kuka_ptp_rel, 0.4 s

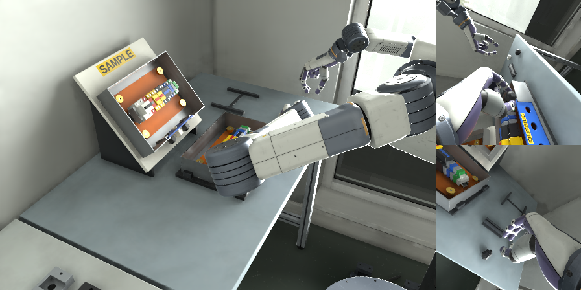R joints 37 54 -45 123 44 -72 35, 500 -200 137, 0 0 -100, 94 34 0, 20, tips 15 29 125, 24 64 125, 6 64 125, -10 40 66, -21 39 59. L joints 63 53 -96 132 15 -41 19, 430 59 113, 52 -4 -85, -19 97 -16, 8, tips 14 -32 123, 17 -65 125, 7 -45 63, -10 -42 56, -22 -41 51. Torso joints 729. Base. Camera -140 972 837, 55 -60 -59, -73 -68 0

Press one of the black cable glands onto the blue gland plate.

R: PTP_REL {A1 -0.06, A2 0.01, A3 -0.03, A4 0.23, A5 -0.19, A6 -0.09, A7 0.18}
R: GRIP(20.5)
L: PTP_REL {A1 -9.86, A2 -0.55, A3 1.02, A4 -4.66, A5 -11.88, A6 1.61, A7 4.74}
L: GRIP(0.0)
L: SET_thumb({thumb_x -1.1, thumb_y 18.1, thumb_z 9.7})
L: SET_index({index_x -3.4, index_y -16.1, index_z 10.1})
L: SET_ring({ring_x -0.1, ring_y -1.0, ring_z -1.0})
L: SET_little({little_x -0.5, little_y -1.2, little_z -0.1})
